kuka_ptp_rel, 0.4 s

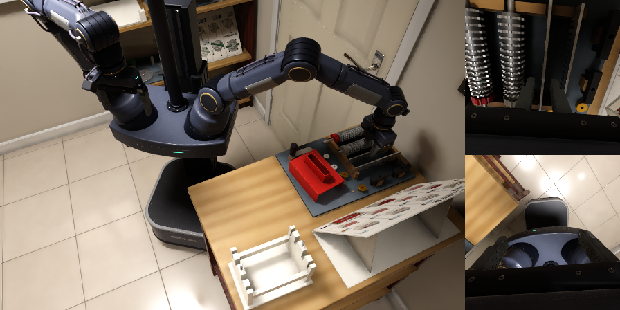R joints -45 18 10 82 -14 96 56, 308 18 368, 0 0 -100, 0 -100 0, 110. L joints 69 32 -31 68 19 64 25, 85 737 82, 0 0 -100, 84 55 0, 24. Torso joints 499. Base. Camera 875 444 969, -60 -15 -79, -21 98 -3

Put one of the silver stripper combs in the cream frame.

R: PTP_REL {A1 0.04, A2 -0.06, A3 -0.01, A4 0.05, A5 0.01, A6 -0.02, A7 -0.04}
L: PTP_REL {A1 2.28, A2 3.26, A3 0.70, A4 -2.94, A5 1.48, A6 -0.22, A7 -1.12}
